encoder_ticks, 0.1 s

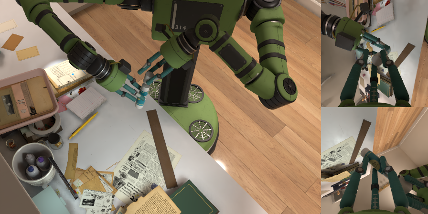R joints -49 101 45 131 -54 52 140, 344 -161 173, 0 67 -74, -97 18 17, 33. L joints 76 11 -63 133 -117 85 -4, 322 -136 253, 23 -67 -70, -82 25 -52, 33. Torso joints 638. Camera 907 -107 1024, -52 2 -85, -6 100 6
1488,3198,2562,3543,1432,2644,3641,33,2909,2174,1331,3557,721,3010,2001,33,638

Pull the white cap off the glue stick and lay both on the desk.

1479,3210,2547,3537,1411,2632,3618,0,2933,2171,1357,3561,748,3034,2028,0,638
